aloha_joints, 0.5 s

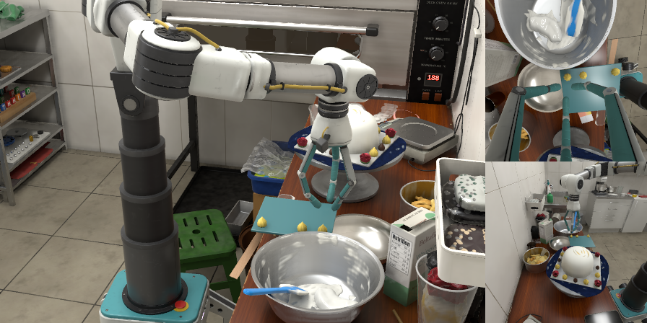R joints 82 63 -95 97 -96 78 77, 493 -312 939, 0 0 -100, -74 68 0, 26, tips 0 -19 199, 17 10 200, -17 9 199. Torso joints 452. Base. Camera 474 -1476 1628, -12 88 -46, 99 13 -1
[1.436, 1.100, -1.666, 1.685, -1.668, 1.357, 1.344, 0.15, 0.000, -0.019, 0.199, 0.017, 0.010, 0.200, -0.017, 0.009, 0.199, 0.452, 0.000, 0.000, 0.000]

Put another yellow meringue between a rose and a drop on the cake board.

[1.388, 1.122, -1.678, 1.672, -1.691, 1.302, 1.303, 0.15, 0.000, -0.020, 0.199, 0.016, 0.010, 0.200, -0.016, 0.009, 0.199, 0.452, 0.000, 0.000, 0.000]
